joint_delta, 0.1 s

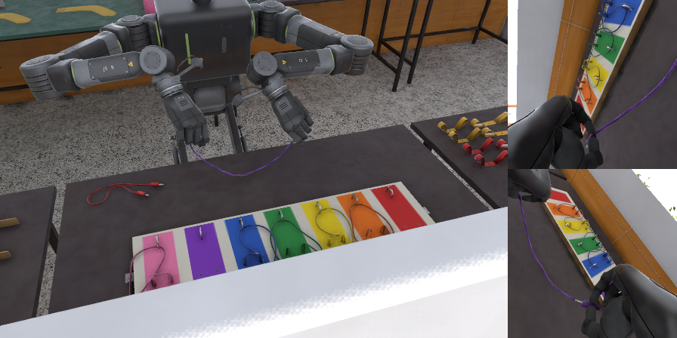R joints 100 47 -79 119 67 -74 46, 496 -116 149, 5 -4 -100, 89 46 3, 0, tips 18 34 106, 19 55 108, 7 44 66, -10 41 59, -21 41 54. L joints 93 34 -84 118 41 -112 57, 503 177 109, 4 54 -84, -100 7 0, 0, tips 18 -34 106, 19 -56 108, 6 -44 67, -10 -41 60, -21 -40 55. Torso joints 190. Base. Camera 1313 -176 748, -74 19 -65, 27 96 -1

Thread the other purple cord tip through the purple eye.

R508583499528521510400500t500502499i500497498m500500500r500500500l500500500 L583431447486582503556499t500498499i500504498m500500500r500500500l500499499 B500500500
